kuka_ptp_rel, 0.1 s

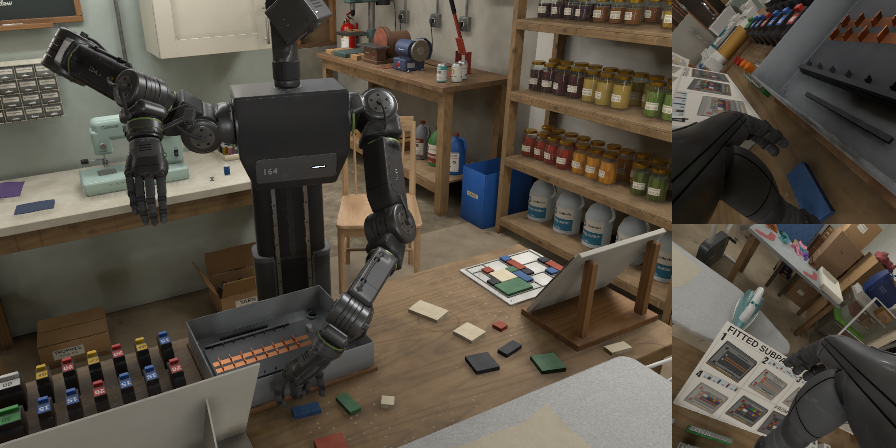R joints -13 128 23 116 100 -51 46, 490 -289 461, 0 0 -100, 100 0 0, 81, tips 13 -10 103, 18 89 104, 3 90 105, -11 90 102, -24 88 86. L joints 42 -1 -48 51 61 -62 -60, 528 -74 41, 0 0 -100, -6 100 0, 68, tips 13 1 105, 20 -80 105, 5 -80 105, -8 -34 55, -18 -33 50. Torso joints 848. Base. Camera 1478 -191 837, -90 19 -41, 22 98 -3

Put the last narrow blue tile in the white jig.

L: PTP_REL {A1 0.42, A2 -0.74, A3 0.50, A4 -2.84, A5 0.79, A6 0.53, A7 -1.42}
L: GRIP(67.7)
